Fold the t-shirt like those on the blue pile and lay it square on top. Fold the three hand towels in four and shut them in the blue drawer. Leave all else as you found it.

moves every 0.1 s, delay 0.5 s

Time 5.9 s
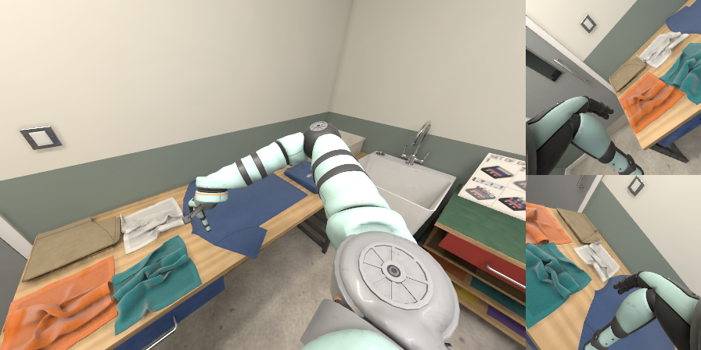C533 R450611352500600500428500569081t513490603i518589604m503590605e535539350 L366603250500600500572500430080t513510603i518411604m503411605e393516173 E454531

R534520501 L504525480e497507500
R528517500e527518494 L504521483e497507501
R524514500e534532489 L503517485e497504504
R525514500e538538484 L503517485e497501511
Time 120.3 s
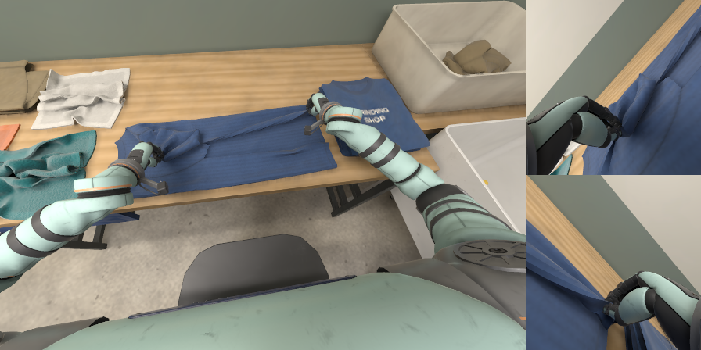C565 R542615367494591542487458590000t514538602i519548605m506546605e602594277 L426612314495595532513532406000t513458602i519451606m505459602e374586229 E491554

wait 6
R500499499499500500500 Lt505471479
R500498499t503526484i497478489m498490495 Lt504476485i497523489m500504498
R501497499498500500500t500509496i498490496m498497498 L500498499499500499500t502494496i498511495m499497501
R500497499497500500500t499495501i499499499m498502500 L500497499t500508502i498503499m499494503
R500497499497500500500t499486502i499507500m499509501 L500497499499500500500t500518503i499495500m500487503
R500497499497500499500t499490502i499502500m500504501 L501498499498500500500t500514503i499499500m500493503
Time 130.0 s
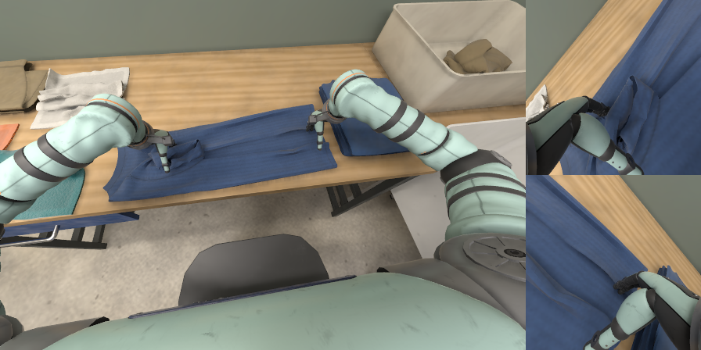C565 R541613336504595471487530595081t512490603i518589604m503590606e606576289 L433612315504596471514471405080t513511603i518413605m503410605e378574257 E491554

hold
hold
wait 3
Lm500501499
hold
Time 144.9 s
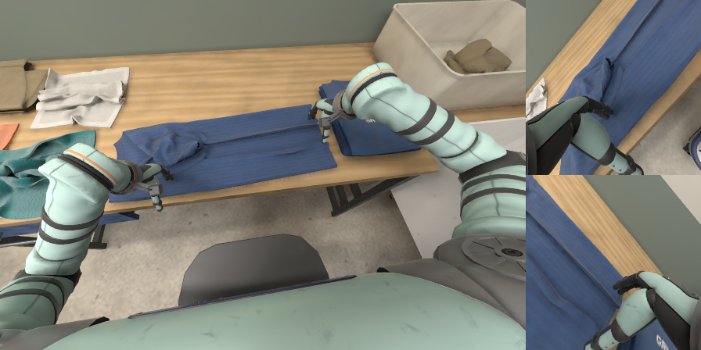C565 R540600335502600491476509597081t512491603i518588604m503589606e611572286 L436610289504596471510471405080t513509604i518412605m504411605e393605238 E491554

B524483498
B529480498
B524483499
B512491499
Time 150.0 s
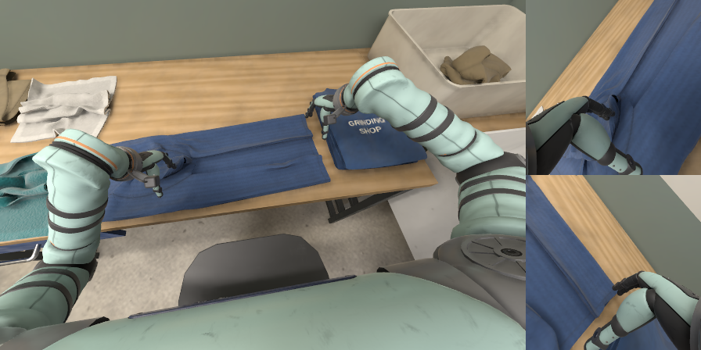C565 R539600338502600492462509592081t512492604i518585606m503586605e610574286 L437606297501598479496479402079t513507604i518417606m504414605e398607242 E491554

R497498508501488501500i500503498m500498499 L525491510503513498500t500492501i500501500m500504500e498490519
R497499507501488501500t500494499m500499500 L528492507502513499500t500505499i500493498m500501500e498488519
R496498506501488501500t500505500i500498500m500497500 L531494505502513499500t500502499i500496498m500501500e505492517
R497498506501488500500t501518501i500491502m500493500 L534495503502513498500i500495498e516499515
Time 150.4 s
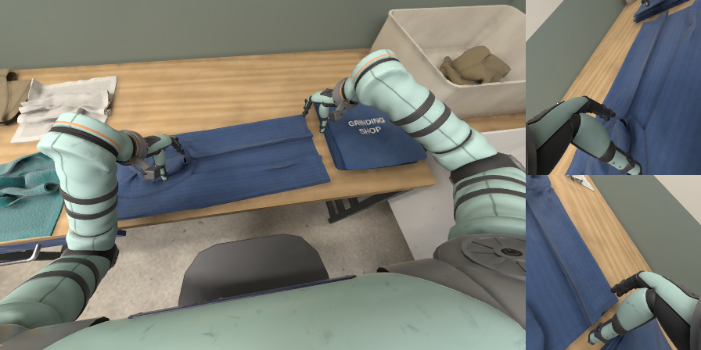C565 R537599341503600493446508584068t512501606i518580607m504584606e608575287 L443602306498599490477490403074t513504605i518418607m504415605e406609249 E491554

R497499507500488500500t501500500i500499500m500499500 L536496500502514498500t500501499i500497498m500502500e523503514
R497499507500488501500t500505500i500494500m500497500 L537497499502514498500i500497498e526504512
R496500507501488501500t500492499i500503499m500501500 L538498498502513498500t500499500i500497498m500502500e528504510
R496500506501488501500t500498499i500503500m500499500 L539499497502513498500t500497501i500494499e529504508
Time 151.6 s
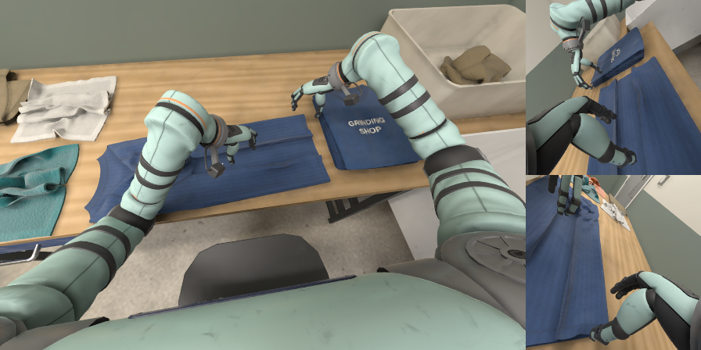C565 R533601352502600497409503542060t513505605i518577606m503577605e599579293 L488598311499600500425499434059t513494605i517423607m504423605e425605268 E491554

R495502505500488501500i500499500m500498500 L534504494500512499500t500502500i500502499m500501500e510480518
R496503505501488501500t500504500i500494501m500498500 L534505494500511499500i500503500e512480517
R496503505501489500500t500500499i500498500 L533505494500511499500t500498500i500504500e514480516
R496503505501490500500t500505500i500495500m500498500 L531504494500511499500i500501500e514479515
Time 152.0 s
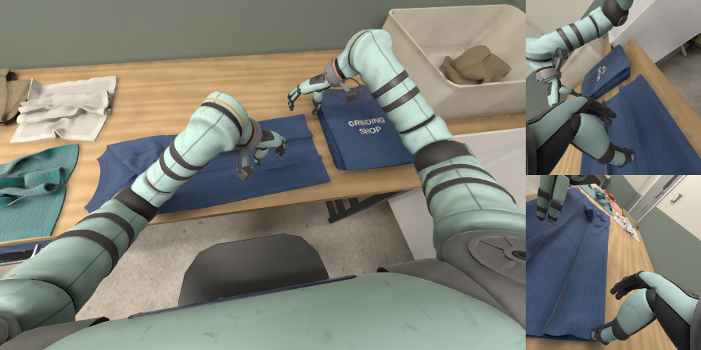C565 R531602355501600498403502524058t513505605i518575605m504576605e595579296 L506600309499600500414499449056t513492605i518421606m504426605e429599276 E491554

R496502504501490500500t500512499i500492499m500495499 L527504495499510499500t500489500i500507501m500504500e516484510
R497502503501491500500t499500500i500501500m500499500 L523504496499508499500t500499500i500501500m500501500e518493504
R497501503501493500500t500498500 L520503496500507499500t500497500i500502500m500502500
R497500502501494500500t500494500 L516501496500506499500t500504500i500501499m500499500
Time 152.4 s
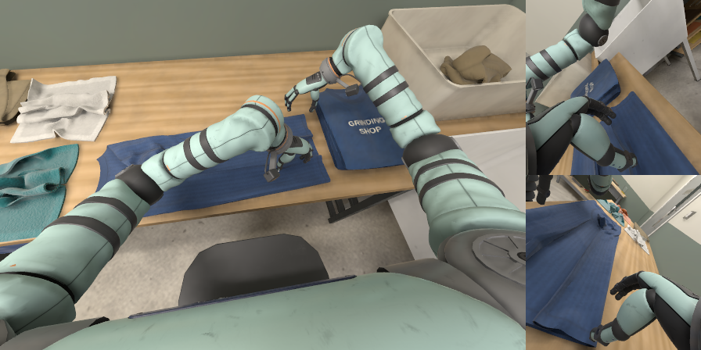C565 R530604358500600499400501505055t513505605i518573605m504574605e590579299 L522603307499600501406499466059t513496605i518423605m504426605e434590284 E491554

R498500501500495500500 L512501497500504499500
L506500498i500501500
hold
hold
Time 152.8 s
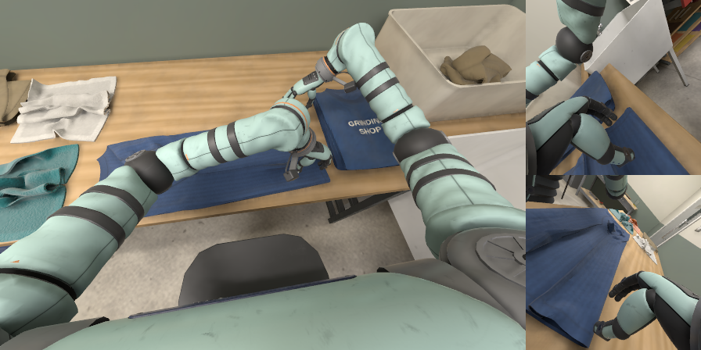C565 R528606360500600500400500491046t513511604i518569605m504571605e585578302 L534606305499600500402499480050t513491605i518427606m504428605e441583288 E491554

hold
hold
hold
hold
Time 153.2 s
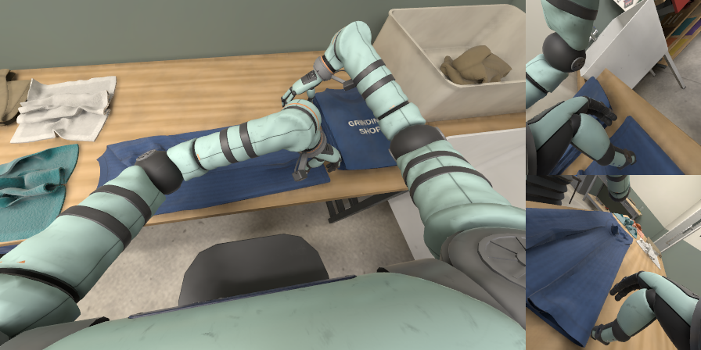C565 R528607361500600500401500485053t513507604i518572605m504572605e582577304 L538606304500600500401500485053t513494605i518428605m504427605e446583288 E491554

L498499499
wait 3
R499504496 L500504498500501500500
R498511494 L501511497
R498514493 L502515497
R498515492 L501516498501500500500
R498515492501500500500 L501515498
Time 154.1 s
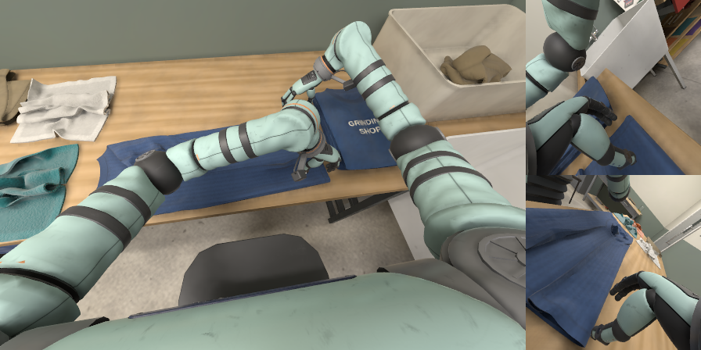C565 R528607361500600500401500485053t513507604i518572605m504572605e582577304 L538607305500600500401500485053t513494605i518428606m504427605e446583288 E491554

R498512493 L501512497
R498506496 L501506498
hold
Lt500496500i500503500m500502500
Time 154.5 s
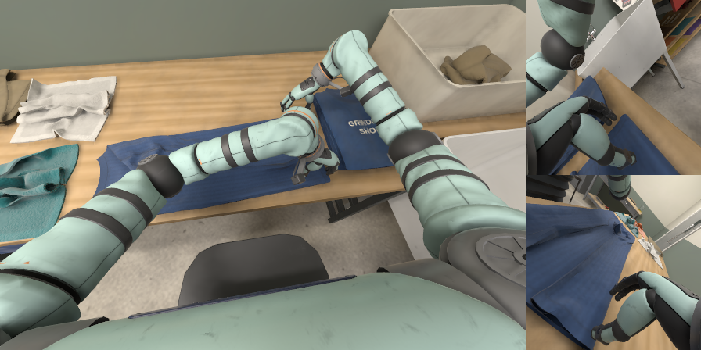C565 R527611359500600500401500485053t513507604i518572605m504572605e583580302 L539611304500600500401500486053t513494605i518428606m504427605e446585287 E491554

Lt500489499i500507499m500504499
Lt501483498i500511499m500506499
Lt501489498i500508499m500506499
R500499498 L499500499t500494499i500505500m500506500
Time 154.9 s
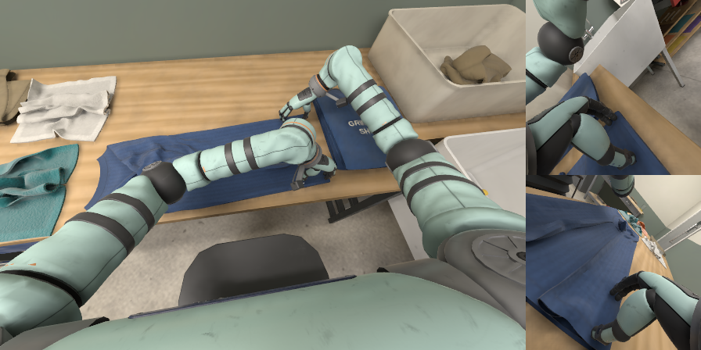C565 R527617357500600500401500485053t513507604i518572605m504572605e583584300 L539617304500600500401500486053t513494605i518428606m504427605e447588285 E491554

R500501499 L499502499i500503500m500506500
R499502499 L499502499t499511502i500493501m500496501
R499502499 L499502498t499514502i500489501m500492501
Lt500513501
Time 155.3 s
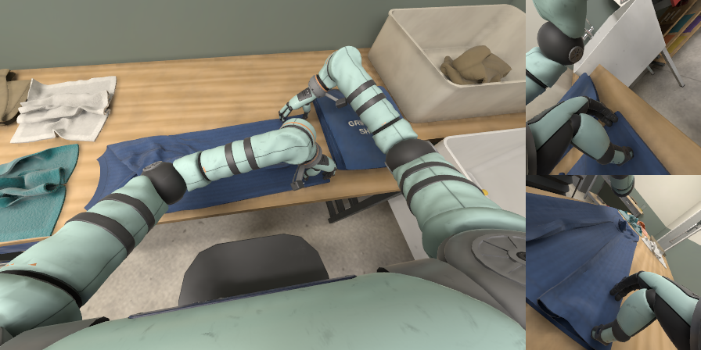C565 R527617357500600500401500485053t513506604i518572605m504572605e583584300 L539617304500600500401500486040t513485604i518434605m504431605e447588285 E491554

Lt500510500i500492500m500494500
L499499499t501508499i500495499m499495500
hold
R499498499 Lt500504499i501497499m499496500
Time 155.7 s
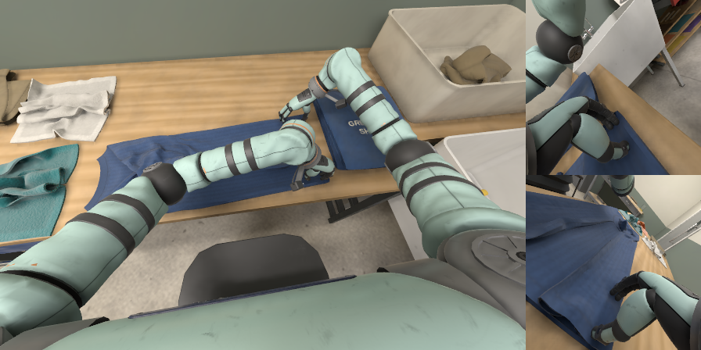C565 R527618357500600500401500485053t513506604i518572605m504572605e583584300 L539618304500600500401500486030t513481604i517438605m504436605e447589284 E491554

Lm500497500
L500500499i501499500
Lt500501500
L499499499
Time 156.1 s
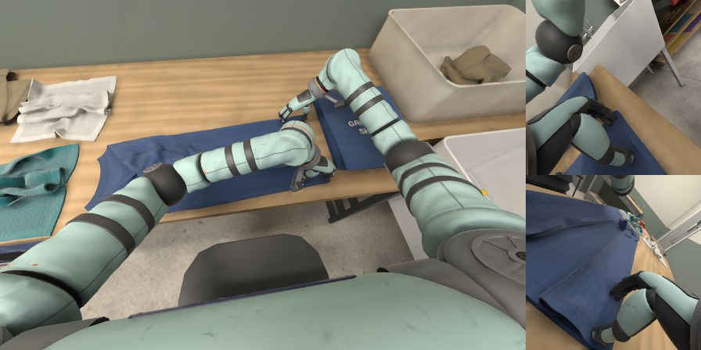C565 R527619357500600500401500485053t513506604i518572605m504572605e583584300 L539619304500600500401500486052t513493605i517428606m504429605e447589284 E491554

Lt500500501i500500501m500499501
Lt500499501i500501501
R500499499
R500500499 L500500499t500499500
Lt500499500
Li499501500
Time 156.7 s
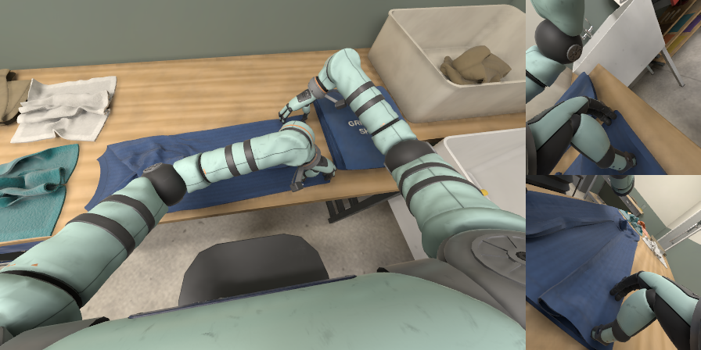C565 R527618357500600500401500485053t513506604i518572605m504572605e583584300 L539619303500600500401500486057t513496604i518426605m503427605e447589284 E491554

Lt500498500
hold
hold
L499501499t500498500i500501500m501499500
hold
L499501499t500498500
Li500501499
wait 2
Lt500497500i501501500m500500501
Rt501502500i500498500m500499500 Li500503500m500501500
R498499499t501509500i500495500m500498500 L499501499t500496500
Rt501521498i500487499m500493499 L498501499t501480498i500514499m500507499
R497499499t502534492i500478497m500488498 L497501499t503465492i499523496m500512498
R497500498t503539485i499473493m500484496 L496501499t504458486i499528493m500516497
R497499498t503528488m500485497 L496501499t504466486i499523493m500516497
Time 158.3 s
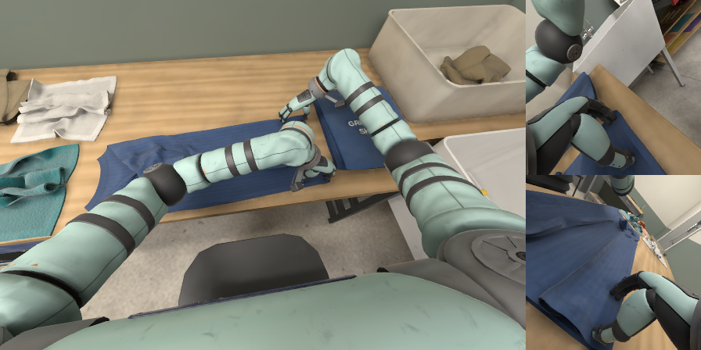C565 R527619357500600500401500485053t513506604i518572605m504572605e583584300 L539619304500600501401500485054t513494605i518428605m504427605e447589284 E491554

R497499499t501511496i500489497m500490499 L497500498t501484493i500513496m500512498
R497499499t501504499i500492498m500496500 L497500498t500492497i501509498m500506500
R497499498t500494503i501498500m500500501 L496500499t499503502i501502501m500500502
R497499498t498484505i500506502m500504502 L496500499t498515504i501493502m500495502
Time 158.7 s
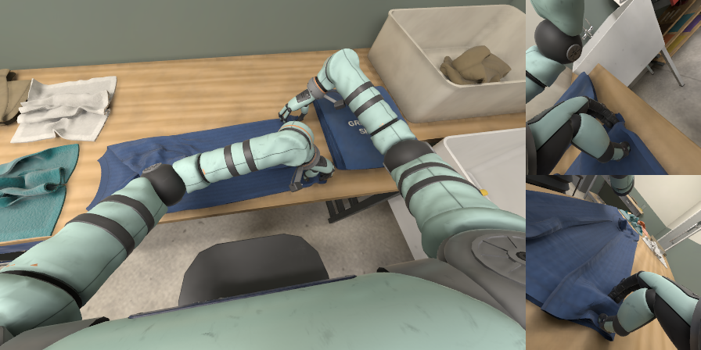C565 R526619357500600500401500485018t514529601i518557604m504564604e582584300 L539619304500600501401500486021t514474602i517444603m504435604e446589284 E491554

R497499499t498484505i501505502m500503502 L496500499t498515505i500494502m500498502
R496499499t498485504i500505502 L496501499t498515504i501493502m500498502
Rt499493502i500502501 L496501499t499508503m500498502
R497500499t500502500i500499500 L496501499t500500501i500498501m500499501
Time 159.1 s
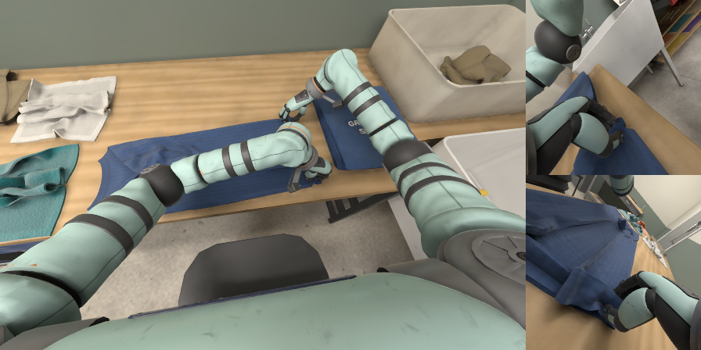C565 R525619357500600500401500485004t514537599i517553604m503555603e582585300 L538619303500600501401500486004t515464600i517449603m504445603e445590284 E491554

R497500499t501514497i500492498m500497499 L496502499t501487497i500507498m500504499
R497500499t503527491i500484495m500492498 L496502499t503474491i499516495m500509497
R496500499t505536482i499477490m500488495 L496502499t505464482i499524490m500514495
R496499498t505531482i499479490m500489496 L497501499t505469481i499521490m500512495
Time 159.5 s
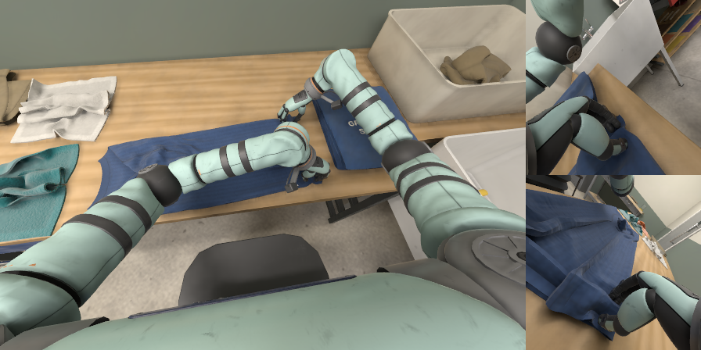C565 R524619357500600500401500485023t512522604i518557605m503558605e581585300 L537619303501600501401501486021t513477604i518444605m504442605e444590284 E491554

R497499498m500490496 L497501499t505472483m500511496
R497499499 L496501499i499521490m501510496
R497499499t504529483i499479490m501490497 L496501499t505472482m501511496
R497499499t505529482i500478489m501490496 L496501499t505471482i499523490
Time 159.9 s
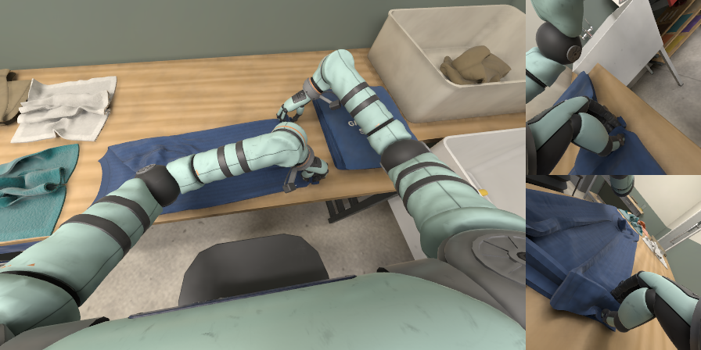C565 R523619357500600500401500485006t513533602i518550604m503554604e581585300 L535619303500600501401500486005t513466602i517450604m503446604e443590284 E491554

R497499499t505530482i499477489m501489496 L496501498m500512496
R497499498 Li498523489m500512495
Lt505470481i499524488m501512495
Rt504531481i499476488m501489495 Lt505469481m501512495
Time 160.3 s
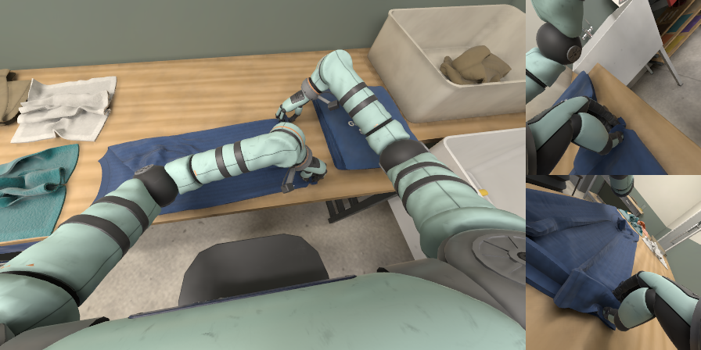C565 R522619357500600500401500485004t513535602i517550604m503552603e580585300 L534619303500600501401501486003t513464602i518449604m503447604e442590284 E491554

L498501499
hold
Rm500488495 Lt505469480i498525488m500513494
hold
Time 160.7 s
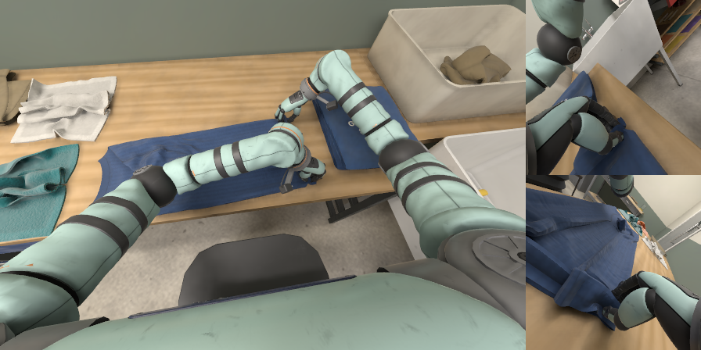C565 R521619356500600500401500485004t514535602i518550604m503551604e580585301 L534619303501600500401501485003t513465602i518450604m503448604e441590284 E491554

hold
Lt505468479
Rt505532480 Li498525487
R499497500 L498499499
R497492499 L496494499500500500500
R495485498500500499500 L493486498500500499500
R493478497i500475488 L491478497
R490473496500500499500 L490474496501500498500
R488471496500500498500 L487472496
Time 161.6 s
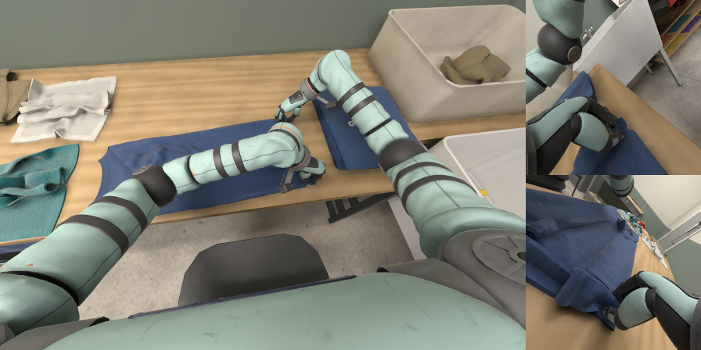C565 R521619356500600500401500485003t513534602i517550604m504551604e580585301 L534619303501600500401501485002t514465603i518450605m502449604e441590284 E491554

R486471496i500475487 L485471496500500498500
R485472496500500499500t505533480m501488495 L483472496500500497500
R484473496500500498500 L482473495e484492503
R482473495m500488494 L481474495500500498500
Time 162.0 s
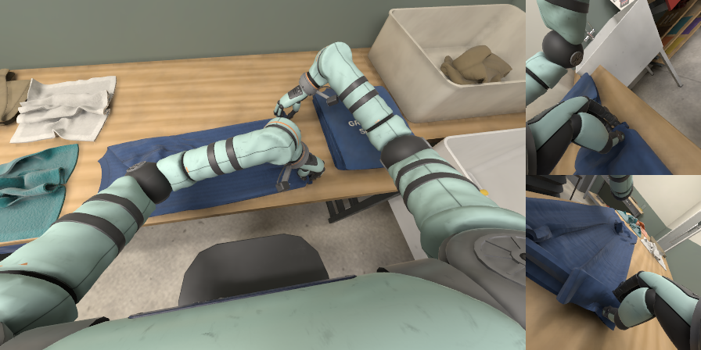C565 R519613356501600500401501485003t513535602i517551605m504550604e580582302 L531613302501600500401501485002t514465603i518450605m502450604e438588285 E491554

R481474494500500499500t505533479i499474487 L480475495500500498500
R480475494501500499500m499487494 L478475494500500498500
R479475494500500498500 L478475494500500498500
R479476495500500498500t505534478 L478476494500500498500
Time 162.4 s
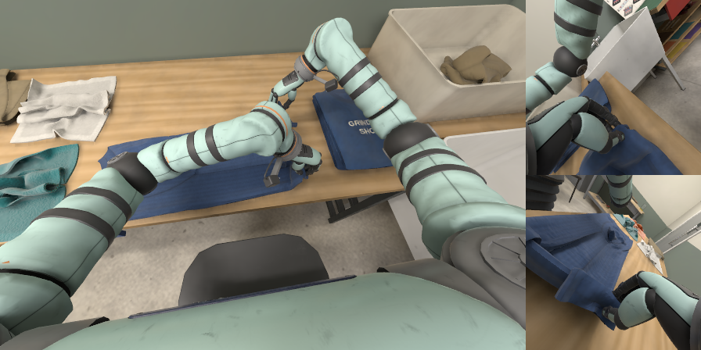C565 R514601355503600501401503485003t513534603i517550605m504550604e578576306 L525602301505600501401505485002t514465603i518450605m502450604e432583288 E491554

R478477495i498474486 L477478494
R478477494500500499500 L477478495499500498500
R479478494 L478478495500500498500e480492496
R480480494500500499500 L479480495500501498500
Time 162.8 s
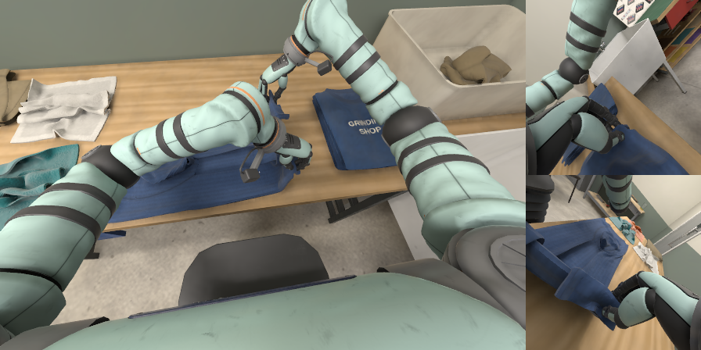C565 R506590353505600501401505485003t514534603i518550605m503550604e574569310 L516591299509600502401509485002t514465603i518450605m502450604e423579289 E491554

R483483495501500499500 L482483495
R486486496501500499500 L486486496500500499500
R491490497 L492491497
L497495499
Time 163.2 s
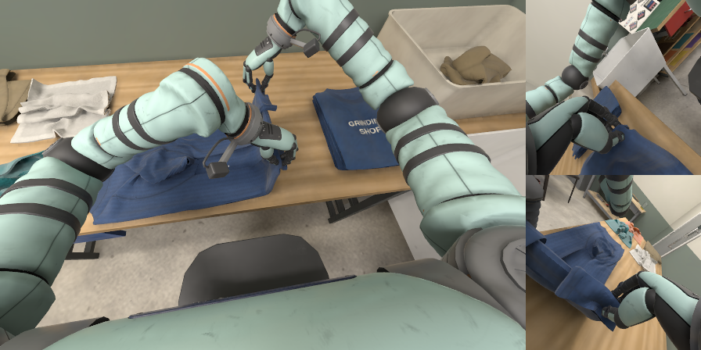C565 R496580351508600501401508485003t514534603i518550605m502549605e567562314 L507581297512599502402512485002t514465603i518450605m502450604e414573289 E491554

L500498499
hold
hold
hold
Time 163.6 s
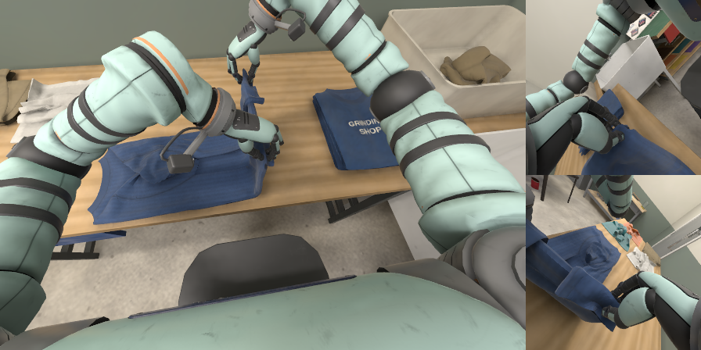C565 R489573349510600502402510485003t514534603i518550605m502549605e561556316 L499574295514599502402514486002t514465603i518450605m502450604e407569287 E491554

hold
hold
L501499499
hold
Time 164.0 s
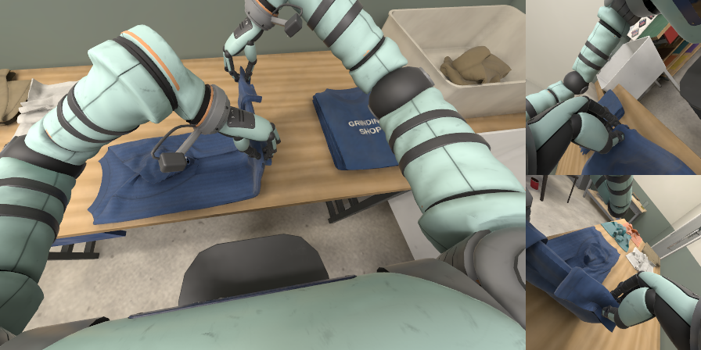C565 R488572349510600502402510485003t514534603i518550605m502549605e560555316 L498573295514599502402514486002t514465603i518450605m502450604e406568287 E491554

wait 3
B500502500
B500510500
B499523500
R495498498500500499500 B499535500
B499545500
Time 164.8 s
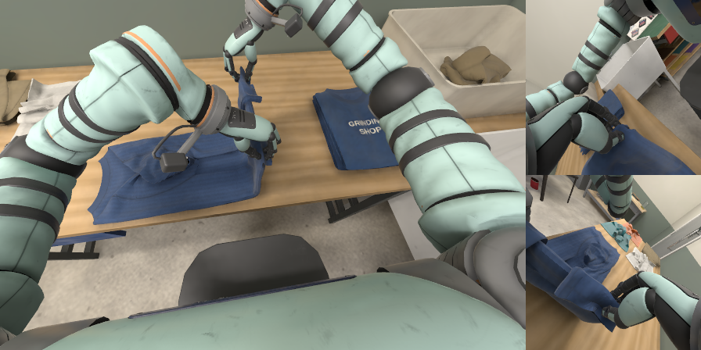C565 R488572349510600502402510485003t514534603i518550605m502549605e561555316 L498573295514599502402514486002t514465603i518450605m502450604e406568287 E491554

B499553500
B499558500
B499561500
B498562500
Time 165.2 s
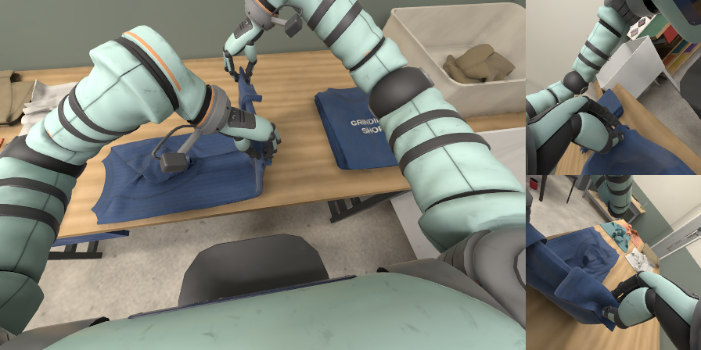C565 R487573349509600501401509485003t514534603i518550605m502549605e558555316 L497573295513599502402514486002t514465603i518450605m502450604e403568286 E491554

B498560500
B498555501
B499548501
L503499499 B499538500
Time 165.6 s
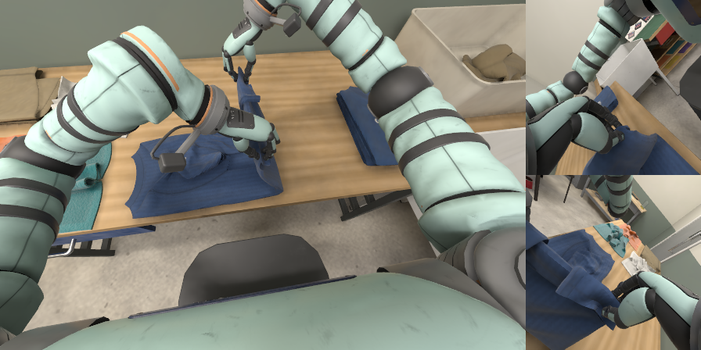C565 R487572349510599501402510485003t514534603i518550605m502549605e560555316 L498573295514599502402515486002t514465603i518450605m502450604e406569287 E491554

B499527500
B500515500
hold
hold
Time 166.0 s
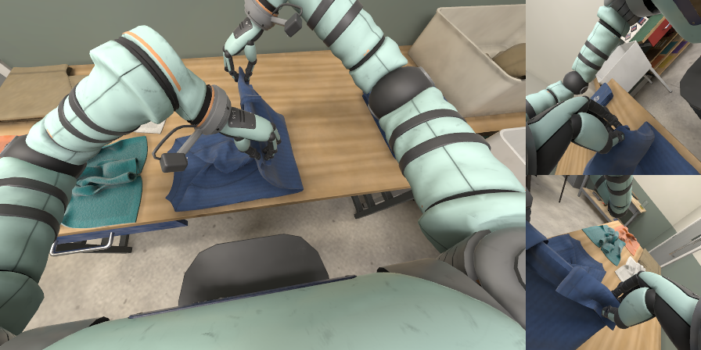C565 R488572349510599502402510485003t514534603i518550605m502549605e561555316 L498573295515599502402515486002t514465603i518450605m502450604e407568287 E491554

hold
hold
hold
hold
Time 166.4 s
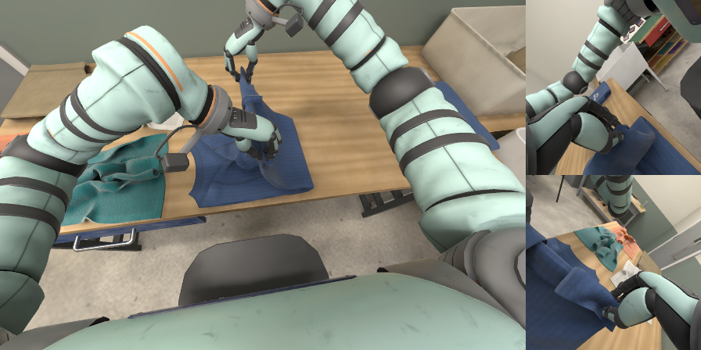C565 R489572349510599502402510485003t514534603i518550605m502549605e563555316 L499573295515599502402515486002t514465603i518450605m502450604e408568288 E491554

hold
hold
hold
hold
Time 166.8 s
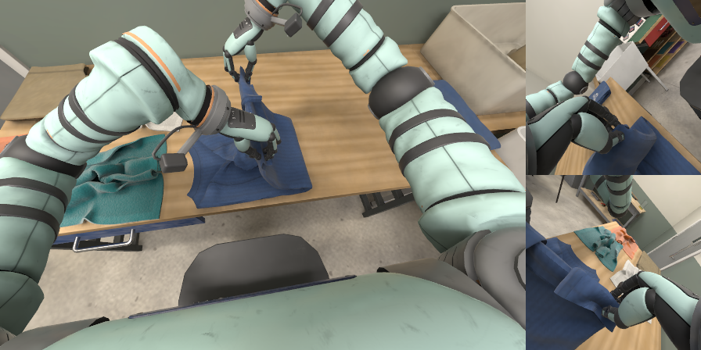C565 R488572349510600501402510485003t514534603i518550605m502549605e560555316 L498573295514599502402514486002t514465603i518450605m502450604e405568287 E491554

R496502497 L495502498500500499500
R491506496500500499500 L490505496501500498500
R486509495500500498500 L485509495501500497500
R482512495501500498500 L481511495500500496500
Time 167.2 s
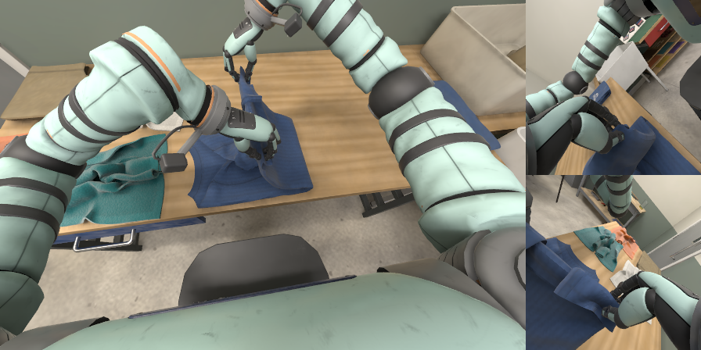C565 R488572349510600501402510485003t514534603i518550605m502549605e560555316 L498573295514599502402514486002t514465603i518450605m502450604e406569287 E491554

R480514494501500498500 L478513495501500495500
R480515494501500497500 L478515495501500495500
R481516494501500497500 L479516494501500495500m502512494e483526466
R481516494500500498500 L480516494501500496500e486525465
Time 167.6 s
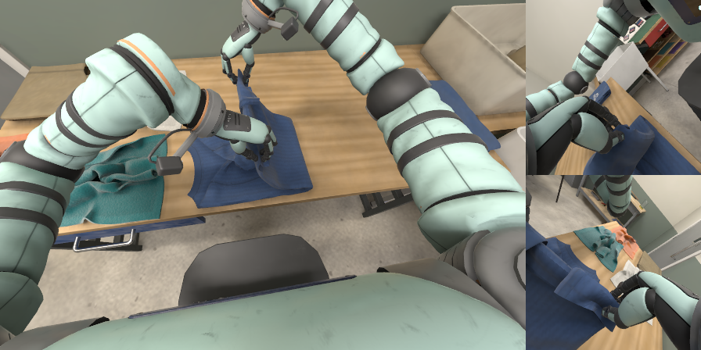C565 R486574348510599501402510485003t514534603i518550605m502549605e559556316 L496574294516599503402516486002t514465603i518450605m502450604e403571285 E491554

R482517495500500498500 L481517495500500496500
R483517495501500498500 L482518495500500495500
R483518495501501498500 L482520495501500495500
R484519496501501498500 L483520496501500496500
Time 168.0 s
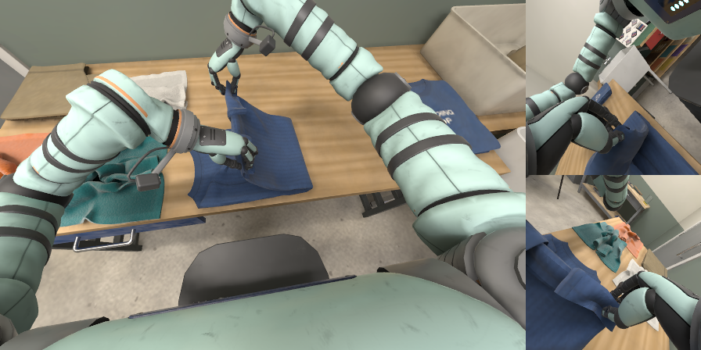C565 R478581347514599502402514485003t514534603i518550605m502549604e552558316 L487581293523597504404523486002t514464602i518449605m502450604e394580273 E491554

R485520496501500498500 L484521496501500496500
R486520496501500497500i498474486 L485521496501500496500
R488520496t505535478 L487521496500500496500e502515469
R490519497501500498500 L489520497500500496500m500513494
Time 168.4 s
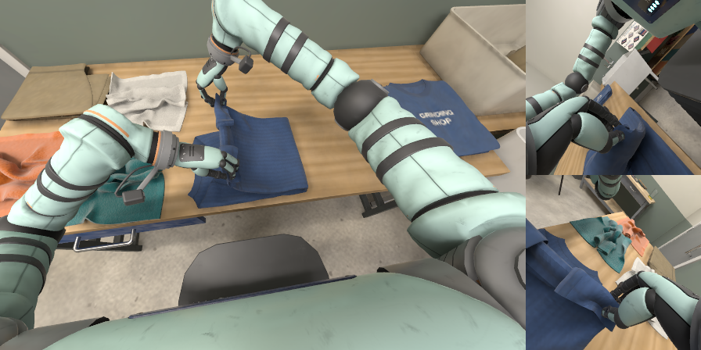C565 R469589345518598502403518485003t514534603i518550605m502549604e544561314 L478589291531595504406531486002t514464602i518449605m504450604e388591257 E491554

R492515497 L492515498501500497500i498526486
R495510498500500499500i498474486m502488494 L494510498501500498500
R498505498 L497505498
L500501499
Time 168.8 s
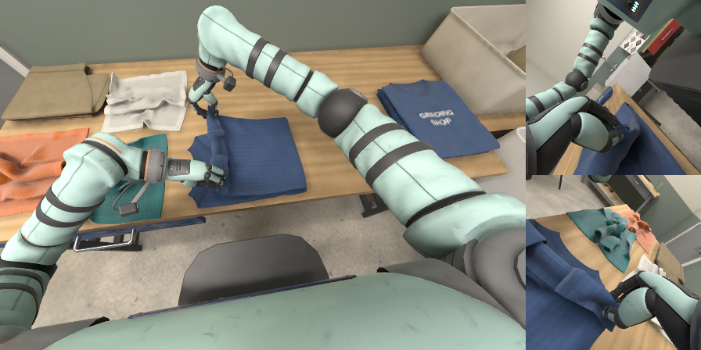C565 R462599344522598503403522486003t514534603i518550605m502549604e537564312 L471599289538592506408538487002t514464602i518449605m504449605e386597240 E491554

hold
hold
L501498499500500500500
hold
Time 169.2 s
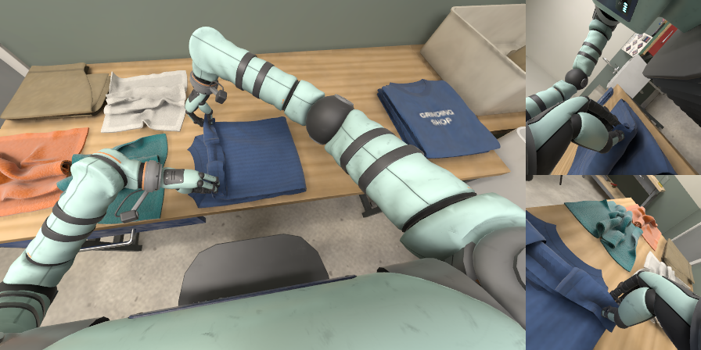C565 R458606343524597503404525486003t514534603i518550605m502549604e532566310 L467606288543590507411543487002t514464602i518449605m504449605e388601230 E491554

hold
R502498499
hold
hold
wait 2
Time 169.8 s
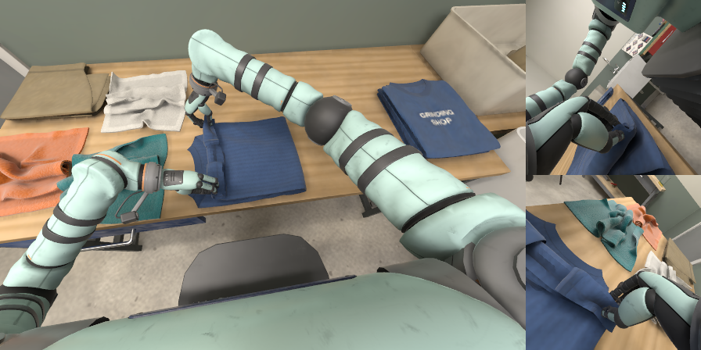C565 R458607343524597503404525486003t514534603i518550605m502549604e532566310 L467607288543590507411543487002t514464602i518449605m504449605e388602229 E491554

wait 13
R501501498500500499500 L501501499
R501503497501500498500 L501504498500500501500
R500504497501500498500 L501505497499500502500
R500505497500499498500 L501505497499500503500
R501505497500499498500 L501505497500500503500
R501504497501500498500t504533480i498475488m502489495 L501504497500500502500t504470481i498525487
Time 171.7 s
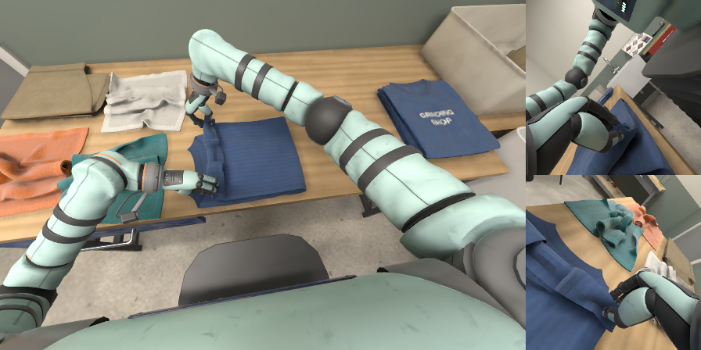C565 R458607343525597503404525486003t514534603i518550605m502549604e532566310 L467607288543590507411543487002t514464602i518449605m504449605e388602229 E491554

R501502498t503527486i499480491m502491496 L501502498500500502500t503472484i498523489m500511495
R501499499500500501500t502525488i499482492m502492497 Lt503473485i498522490
Rt501519492i500486495m501494498 L501498500500500502500t502480490i498518492m500508496
R502498499500500502500t501506498i502495498m500499499 L501498500499500503500t499496498i499507497m499503498
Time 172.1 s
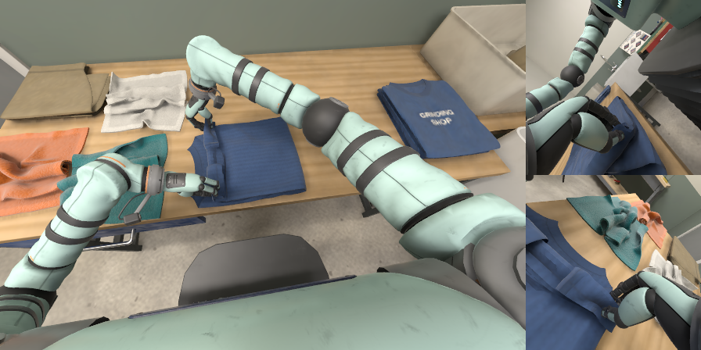C565 R458610342528596504405528485003t514534604i518550605m502549604e530566309 L466610287540592506409540487002t514464602i518449605m504449605e388602229 E491554

R502498499500500502500t500493500i503504500m500505500 L501498499499500503500t499510502i500498500m499497500
R501497499500500502500t499495500i501501500m500501500 L502497499500500503500i502499500m499499500
R501497499500500502500t499490500i500507500m500506500 L502497499500500503500t499515501i502492500m500493500
R501498499499500502500t499494500i500504500m500502500 L501497499500500503500t499507500i501497500m500498500
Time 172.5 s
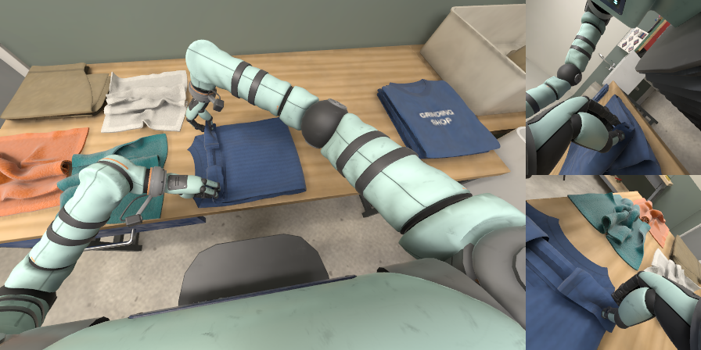C565 R458611341528596504405529486004t512533604i514549605m503549605e530567309 L466611287538592506409538487002t515464603i519449605m504449605e388602228 E491554

R501498499499500502500t500490500i500508500m500507500 L501497499500500503500t500508500i500493500m500493500
R502498499500500502500t500498500i500502500m500502500 L501498499499500503500t500501500i500498500m500498500
R502498499500500502500t500494500i500506500m500507500 L501498499t500506500i500493500m500493500
R501498498500500502500t500499500i500502500m500503500 L502498500500500502500t500502500i500498500m500498500
